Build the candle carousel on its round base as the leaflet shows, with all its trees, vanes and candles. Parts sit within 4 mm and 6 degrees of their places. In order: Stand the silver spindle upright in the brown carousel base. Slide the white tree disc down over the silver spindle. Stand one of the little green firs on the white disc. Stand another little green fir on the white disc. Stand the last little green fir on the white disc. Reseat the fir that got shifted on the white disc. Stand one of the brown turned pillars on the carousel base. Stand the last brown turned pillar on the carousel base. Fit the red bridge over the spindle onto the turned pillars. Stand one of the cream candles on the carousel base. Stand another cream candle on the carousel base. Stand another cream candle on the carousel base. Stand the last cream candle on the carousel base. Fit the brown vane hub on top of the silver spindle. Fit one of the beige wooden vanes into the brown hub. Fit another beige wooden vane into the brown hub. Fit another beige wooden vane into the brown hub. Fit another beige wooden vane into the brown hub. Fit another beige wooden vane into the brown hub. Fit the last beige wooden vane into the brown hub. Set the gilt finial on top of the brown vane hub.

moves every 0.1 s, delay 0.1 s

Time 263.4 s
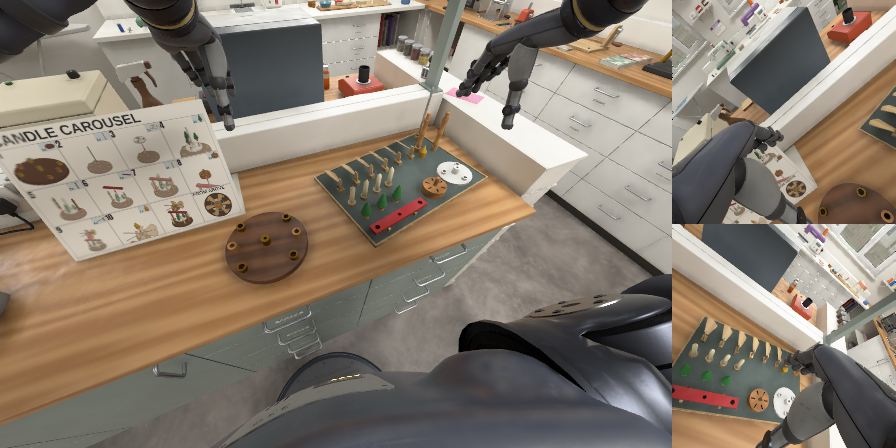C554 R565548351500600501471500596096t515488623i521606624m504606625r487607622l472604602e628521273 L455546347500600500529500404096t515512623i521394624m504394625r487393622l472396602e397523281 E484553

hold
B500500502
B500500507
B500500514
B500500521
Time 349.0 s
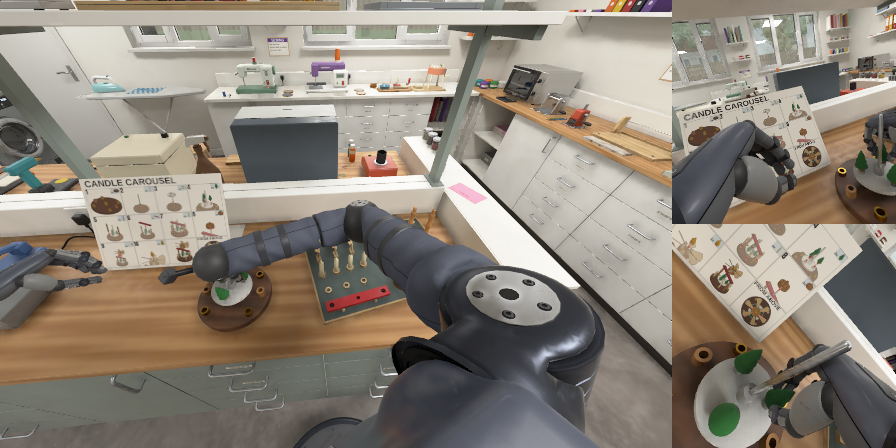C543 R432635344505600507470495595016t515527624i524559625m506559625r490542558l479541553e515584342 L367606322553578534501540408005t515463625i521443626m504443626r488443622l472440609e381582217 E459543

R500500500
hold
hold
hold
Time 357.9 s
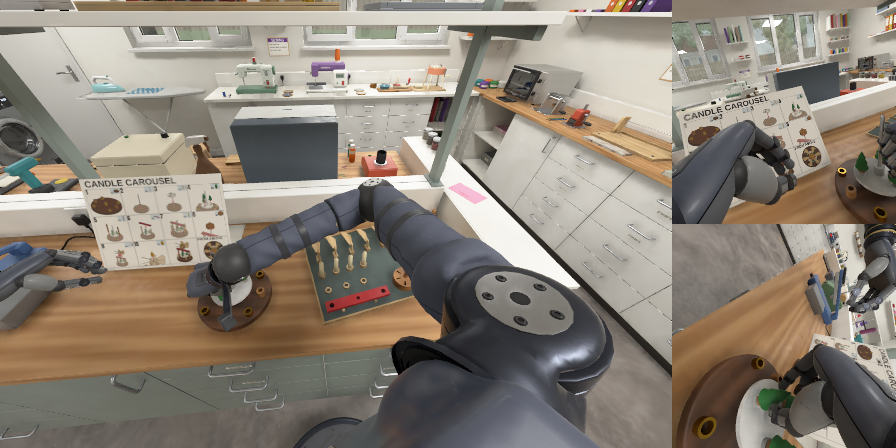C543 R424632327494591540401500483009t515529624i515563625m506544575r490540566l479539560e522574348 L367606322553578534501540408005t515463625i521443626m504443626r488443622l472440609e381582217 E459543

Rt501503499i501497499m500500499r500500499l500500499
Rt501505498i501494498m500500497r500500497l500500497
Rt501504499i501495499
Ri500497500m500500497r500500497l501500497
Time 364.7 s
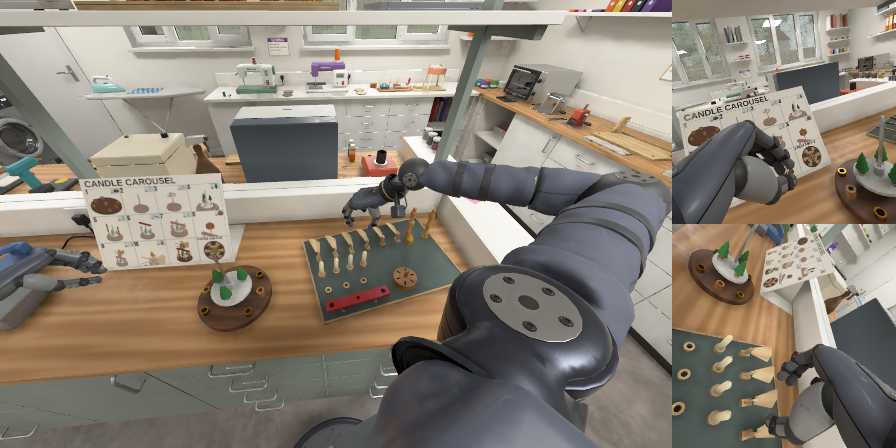C543 R521614375501599514405496530043t515518624i523575625m506576625r490541566l478539560e607552317 L367606322553578534500540409005t515463625i521443626m504443626r488443622l472440609e381582217 E459543

R547500528496506501500
R547500527496507501500
R548499527496507500500
R548499527496506500500
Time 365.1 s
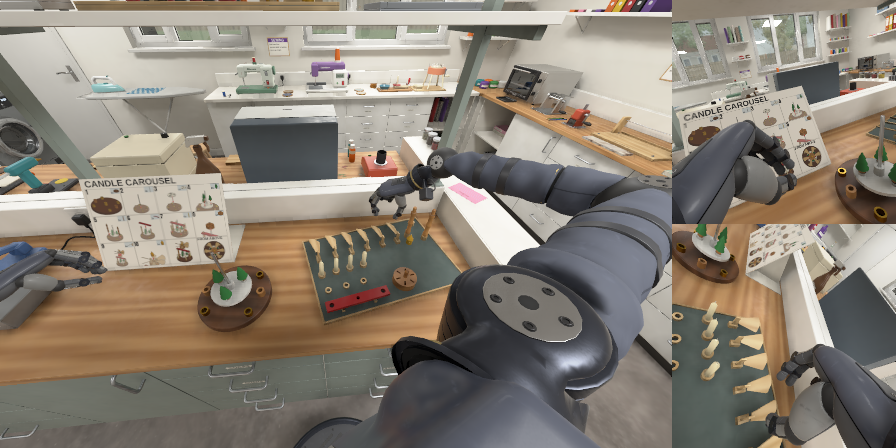C543 R542614386500600507408497539043t515518624i523575625m506576625r490541566l478539560e610551313 L367606322553578534501540408005t515463625i521443626m504443626r488443622l472440609e381582217 E459543

R546499527497506500500
R544501526497506500500
R535504520497505500500
R522507513498503500500
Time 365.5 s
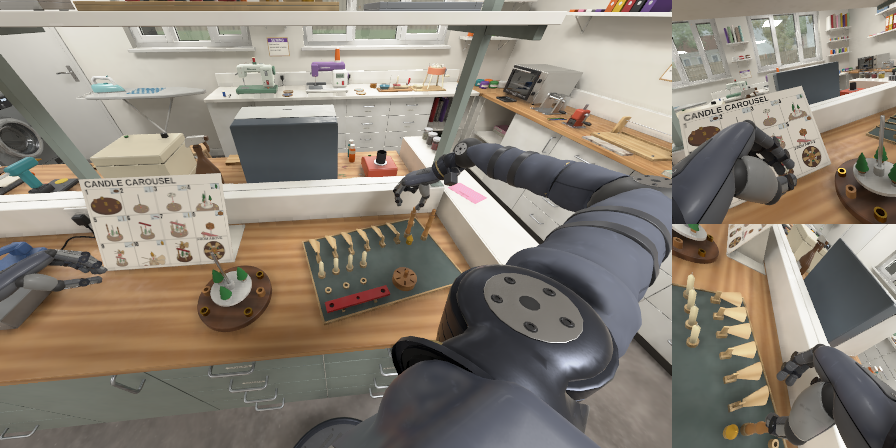C543 R562614398500600502412499547043t515518624i523575625m506576625r490541566l478539560e609552315 L367606322553578534501540409005t515463625i521443626m504443626r488443622l472440609e381582217 E459543

R511505506
hold
hold
hold
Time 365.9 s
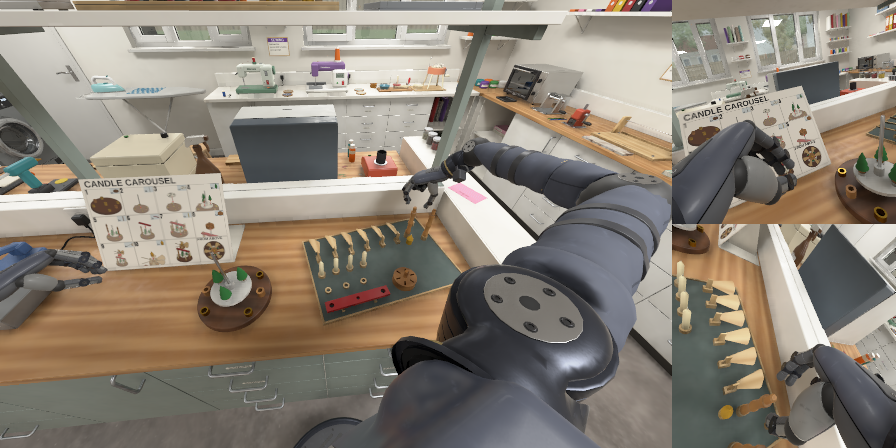C543 R568616401500600500413500550043t515518624i523575625m506576625r490541566l478539560e607552317 L367606322553578534501540408005t515463625i521443626m504443626r488443622l472440609e381582217 E459543

R500509501500501500500t500504500i500496500m500496500
R500518502t500505500i500495500m500495500
R500521501i500495500m500495500
R500519500t500504500i500495500m500495500
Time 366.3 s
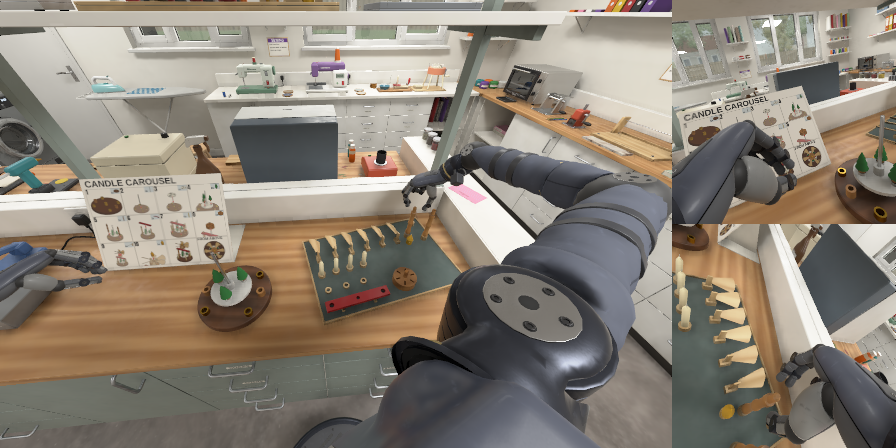C543 R568619402500600500414500550037t515520624i523572625m506573625r490541566l478539560e607553318 L367606322553578534501540409005t515463625i521443626m504443626r488443622l472440609e381582217 E459543

R500515500t500503500i500495500m500495500
R500510500t500503500i500495500m500495500
Rt500504500i500495500m500495500
Rt500504500i500495500m500495500
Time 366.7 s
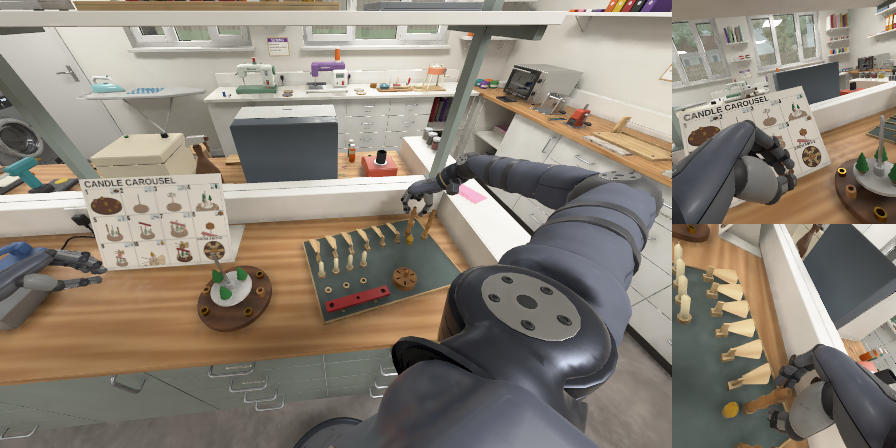C543 R568626402500600500414500550027t515524624i523566625m506567625r490541566l478539560e606553319 L367606322553578534501540408005t515463625i521443626m504443626r488443622l472440609e381582217 E459543

Rt500504500i500495500m500495500
Rt500504500i500495500m500495500
Rt500504500i500495500m500495500
Rt500504500i500495500m500495500
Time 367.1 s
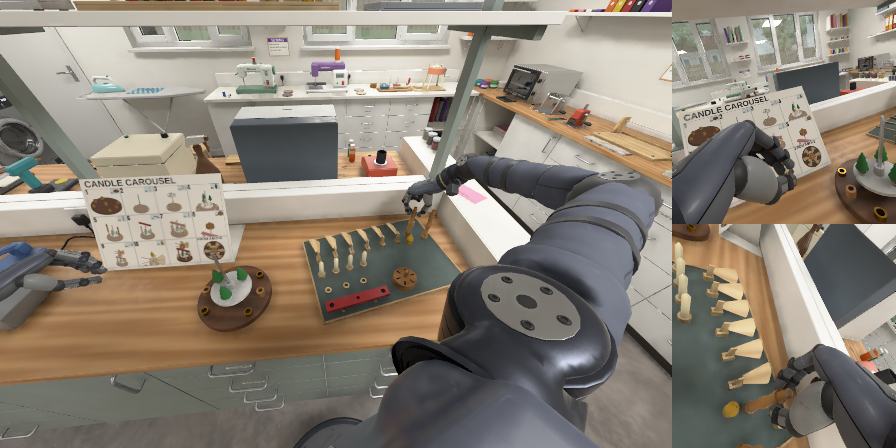C543 R568626402500600500414500550016t515529624i524560626m506561625r490541566l478539560e605553319 L367606322553578534500540408005t515463625i521443626m504443626r488443622l472440609e381582217 E459543

Rt500499500i500500499m500495500
Rt500502500i500498500m500499500
Rt501509498i499495499m500498499r500500499l501500499
Rt501515496i499493498m500496497r500500497l501500497
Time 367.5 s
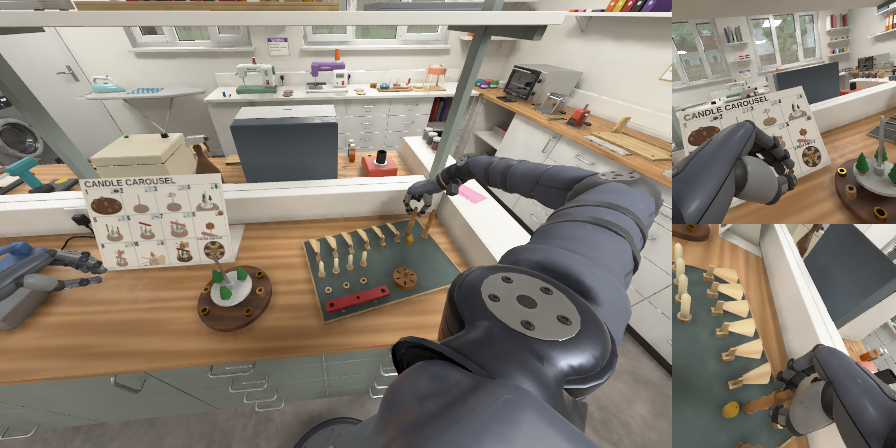C543 R568626402500600500414500550014t515528625i524559626m506556626r490541566l478539560e606553319 L367606322553578534501540408005t515463625i521443626m504443626r488443622l472440609e381582217 E459543

R500499499t501514496i499492497
R500496499t501514496i498492497m499494497r500500497l501500497
R500489500r500500497l500500498
R500483500l500500498
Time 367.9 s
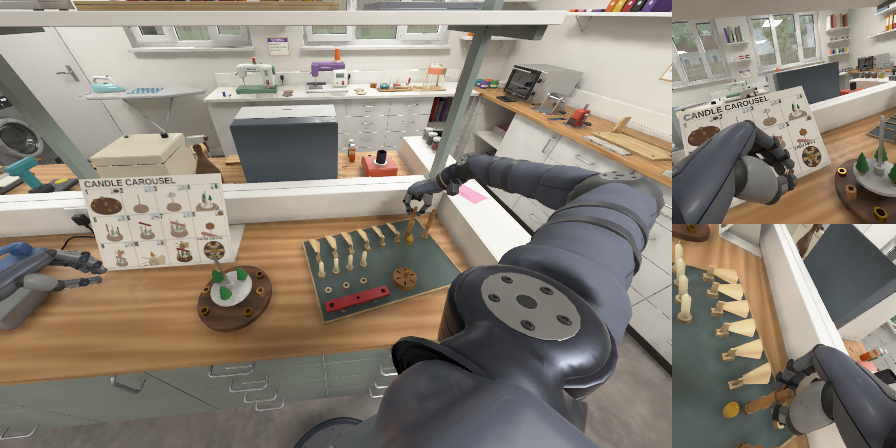C543 R568625401500600500414500550011t515531624i524557626m506557625r490541563l479539557e606553319 L367606322553578534501540408005t515463625i521443626m504443626r488443622l472440609e381582217 E459543

R500480500m500495498r500500497l500500498e505501494
R500481500e504502495
R500488500i499491497r500500497l500501498
hold
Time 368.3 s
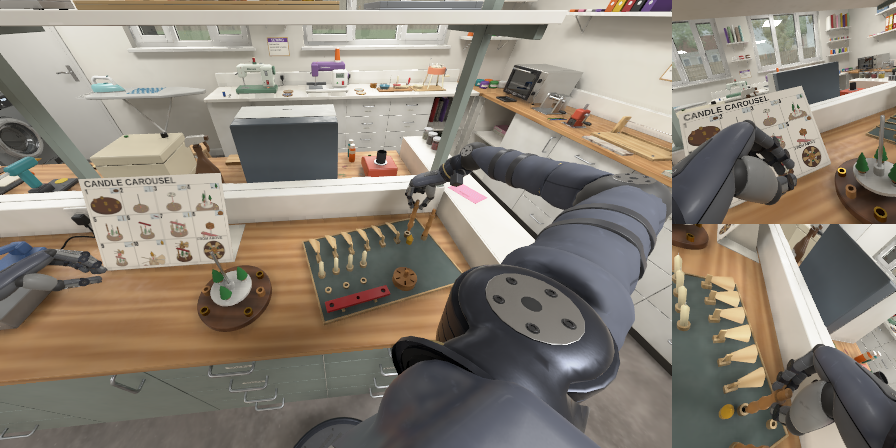C543 R568618402500600500414500550011t515531624i524558626m506556625r491540560l479539554e607553317 L367606322553578534501540408005t515463625i521443626m504443626r488443622l472440609e381582217 E459543

hold
R500500500r499501498l500501498
R500498500
R498488499
